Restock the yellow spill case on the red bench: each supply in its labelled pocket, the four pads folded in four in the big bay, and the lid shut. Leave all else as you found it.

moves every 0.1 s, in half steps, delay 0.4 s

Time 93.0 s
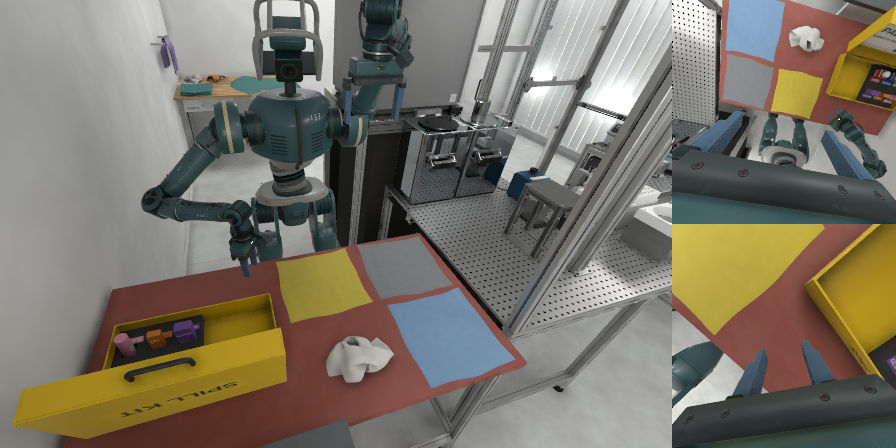C537 R439687434505600496485496401048e366643461 L524562433500600500405500470110e542530502

R529510542502468504500
R529514542502470504500
R529522542502482502500
R531530540502492502500
R529534536
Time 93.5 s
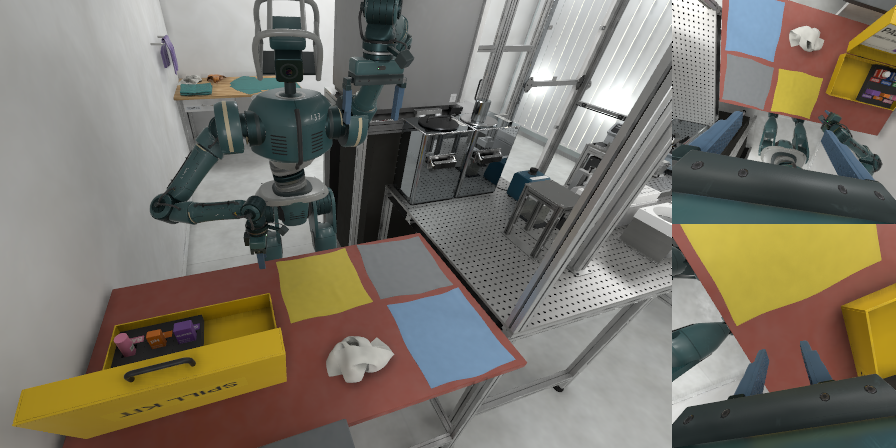C537 R446689444502600498515498401045e372647459 L524562433500600500405500470110e542530502

R525532532
R520526526
R516522521
R513518517
R511514513
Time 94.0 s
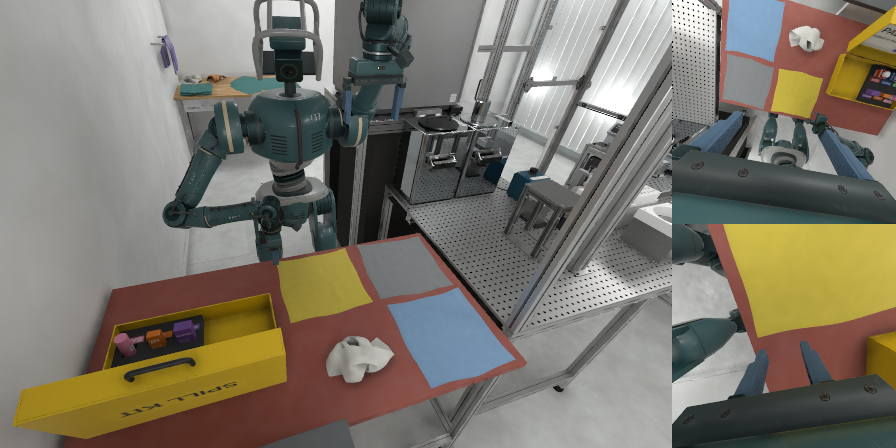C537 R454695455499600500530500405045e380653459 L524562433500600500405500470110e542530502

hold
R502502502
hold
hold
hold
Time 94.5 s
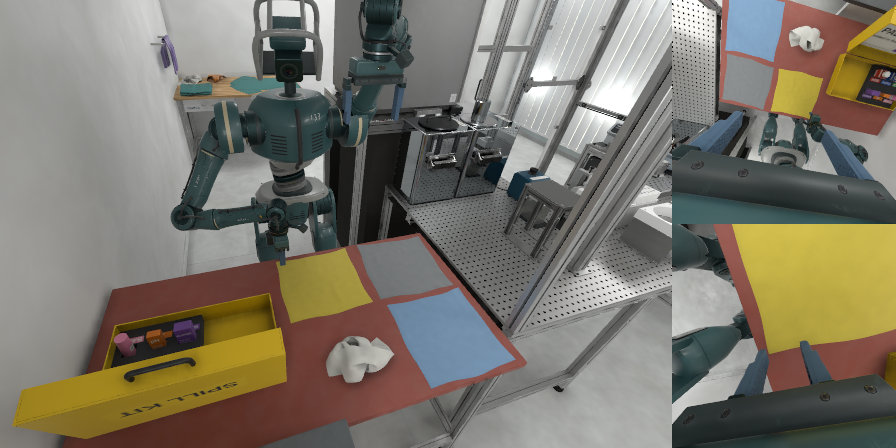C537 R458701460499600500530500404045e384656462 L524562433500600500405500470110e542530502

L494504498500500504500
L483508493499498508500
L471514488499498514500
L457520487500496520500
L445524484500494528500
L431522486501492534500
L419520487503490542500
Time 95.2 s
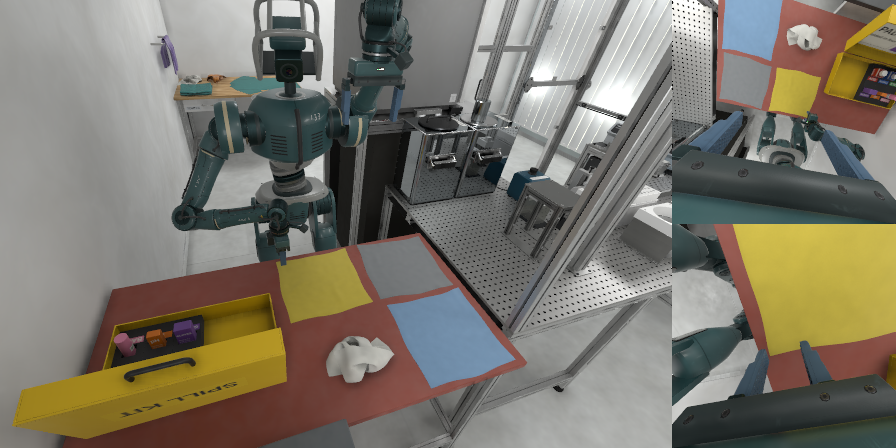C537 R459701460499600500530500404045e384657462 L523563432497600500405497469110e543530501

L409516489506486548500e532526475
L401508492512482553500e538534473
L395498496519480561500e538538471
L394484501525478566500e538544469
L400472502534476570500e542552469
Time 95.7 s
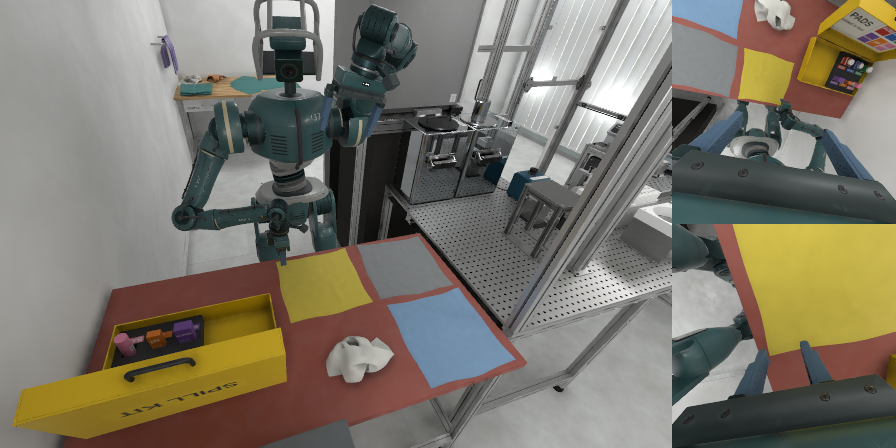C537 R459701460499600500530500404045e384657462 L506568429470595500411472463110e547534498

L414464501540476569500e543560466
L430460498544478569500e543568466
L449462492545480565500e542572469
L469470484547480560500e542580471
L486478477547480556500e540586475
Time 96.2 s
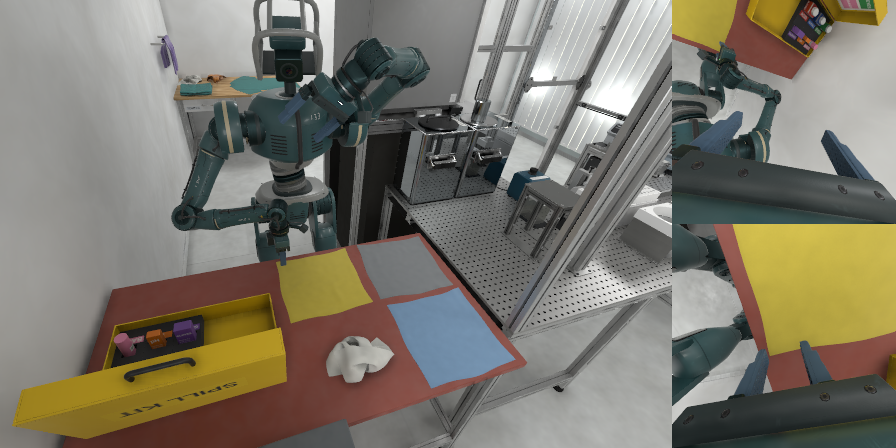C537 R459701460499600500530500404045e384656462 L480566428425566506445442440110e556544490

L501490468545480555500e538592479
L513498463544480551500e535594483
L523506460544480549500e531598487
L529512462544480545500e528602494
L535520467543478541500e531604508
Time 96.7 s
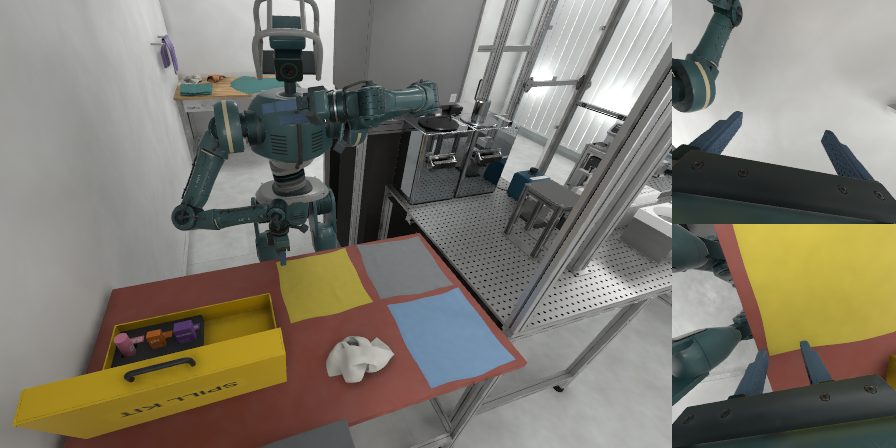C537 R459701460499600500530500404045e384656462 L467558425401513504491455411110e567563482

L536526475541478537500e527602512
L535536483541476533500e522604520
L533550481546474528500e516600525
L532574471558472523500e510592527
L533598457570472524500
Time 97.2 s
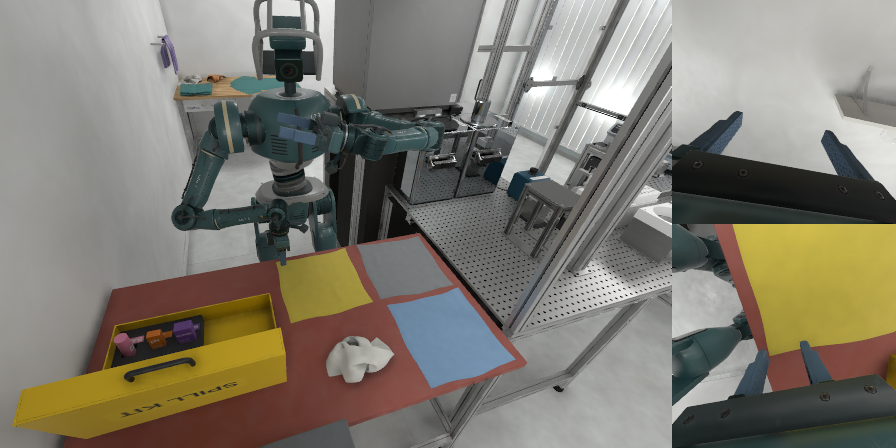C537 R459701460499600500530500404045e384657462 L473560415405473481520497402110e575589480

L536618453576470526500
L541642457582468525500
L544660468586468525500
L543670484588466525500
L542676503586466525500
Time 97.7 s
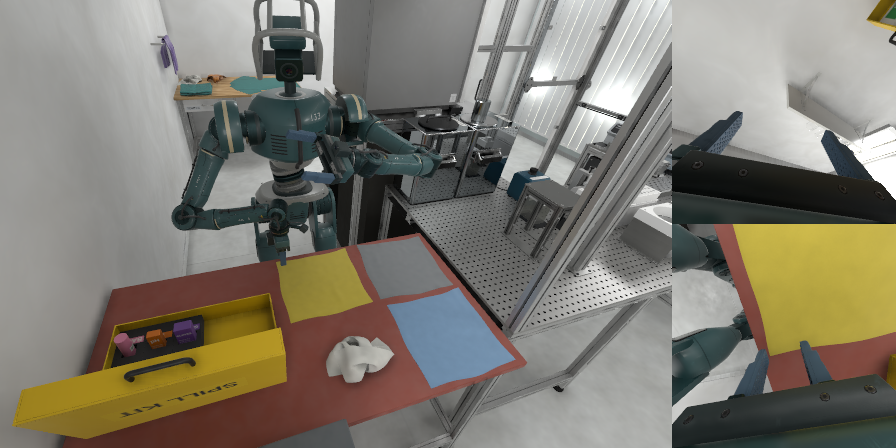C537 R459701460499600500530500404045e384656462 L482577408422470445537549421110e579614486

L540680525586464523500
L540672545580464518500
L537666563578464516500
L535658579575464512500e491544541
L531640592571466508500e487542541
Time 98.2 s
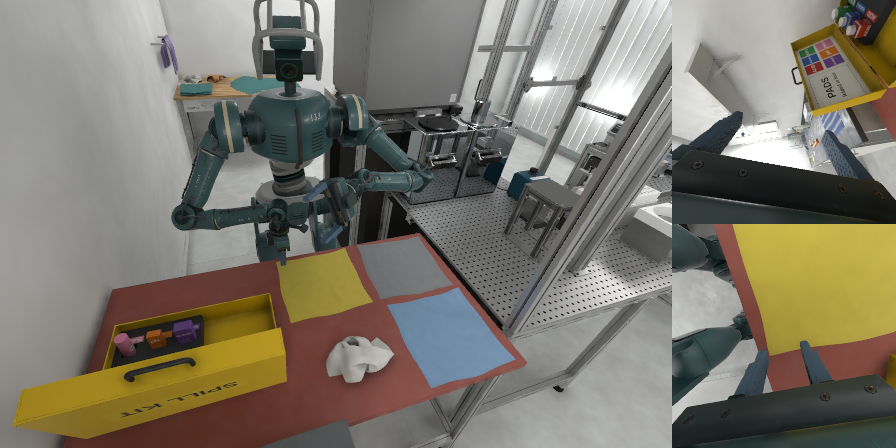C537 R459701460499600500530500404045e384656462 L493619403447512416533594493110e577632495

L528626600567466505500e487540541
L527610606562466501500e489534539
L525598610558468499500e491530537
L525580608552472498500e491524537
L523568607550474496500e491522535
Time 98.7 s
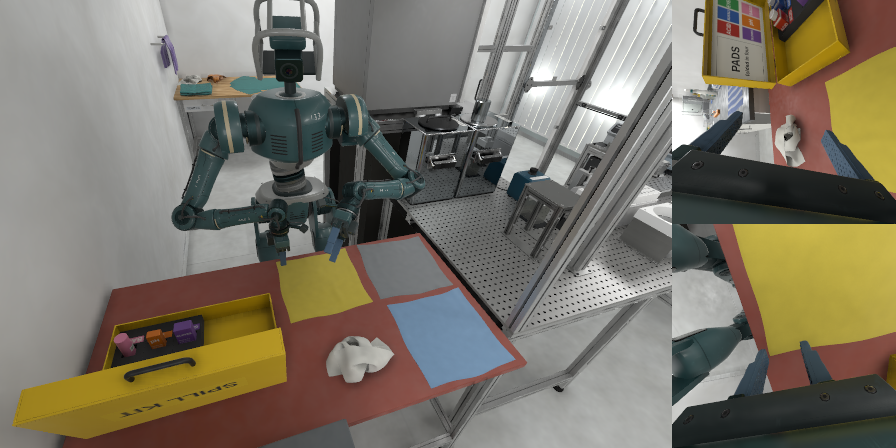C537 R459701460499600500530500404045e384656462 L503661421469563429511577563110e576644507

L520554601546478492500e490518531
L518544595539480491500e490516529
L517534585533482491500e492514527
L516526577531484491500e494512523
L513518565525488492500e493510519
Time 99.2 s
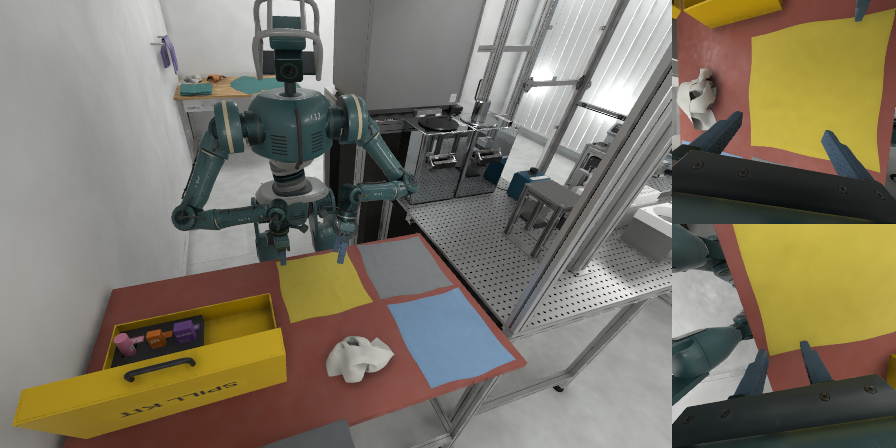C537 R459701460499600500530500404045e384656462 L509685450485591462488536592110e573651517

L510512553522490494500e495508516
L510510543518492495500e495506512
L507506532514494495500
L504504520
L501502510
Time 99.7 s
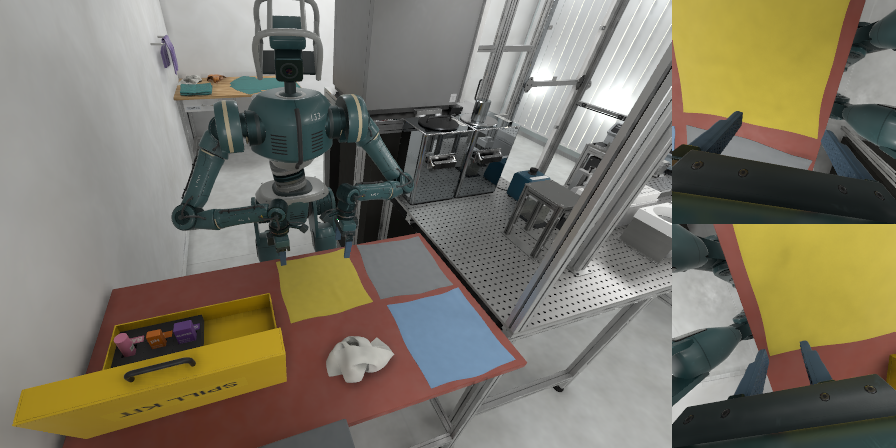C537 R459701460499600500530500404045e384656462 L514693472496599490475509596110e571655524

L502500504502500500500
L500500500
hold
hold
R500502500 L500502500500500500495
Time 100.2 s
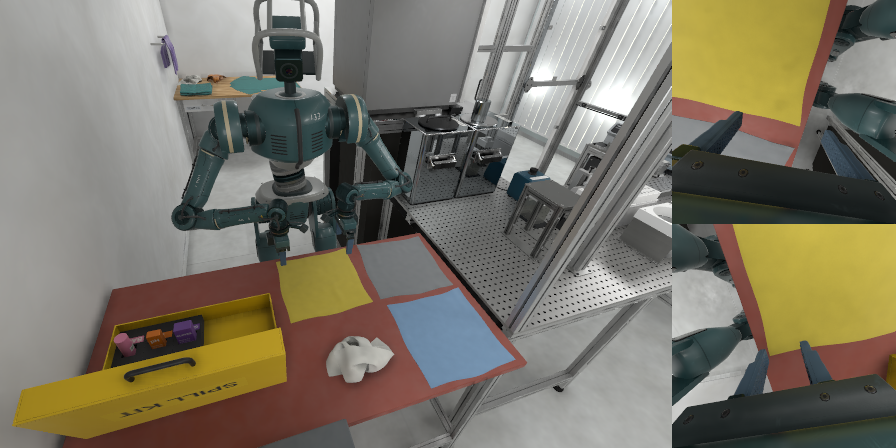C537 R459701460499600500530500404045e384656462 L515695479500600499471501596110e571656527

R500504500 L500506500500500500482
R500508498 L500512500
R500510498 L500516500500500500481
R500512500 L500518502
R498512500 L500520502500500500483
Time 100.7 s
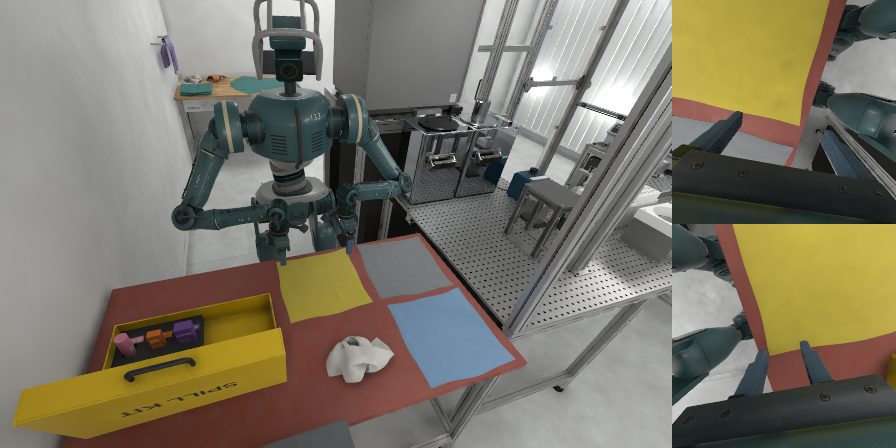C537 R459701460499600500530500404045e384656462 L515695479500600500471500596107e571656527

R498512498 L498520502
R500512498 L498518500500500500483
R500512498 L498518500
R500512500 L500520500500500500486
R500512500 L500524502
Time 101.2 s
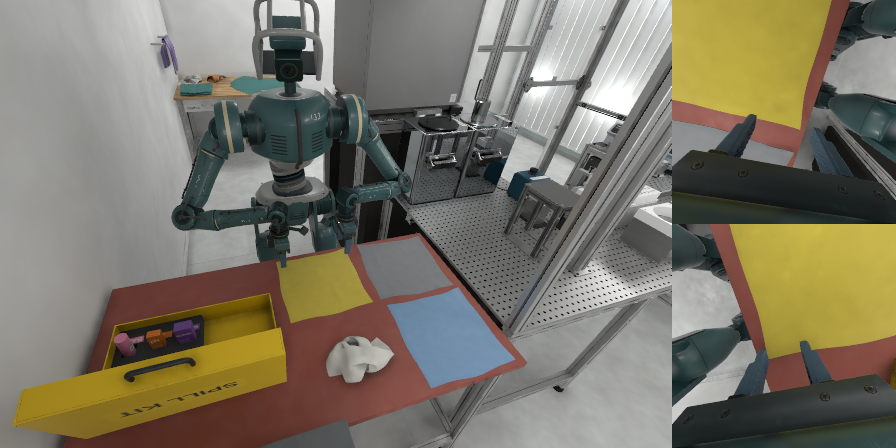C537 R459704460499600500530500404045e384656462 L515699480500600500471500596071e571656528

R500512500 L500528502
R500508498 L500528500
R500506498 L500522500
R500506498 L500516500
R500508500 L500510500
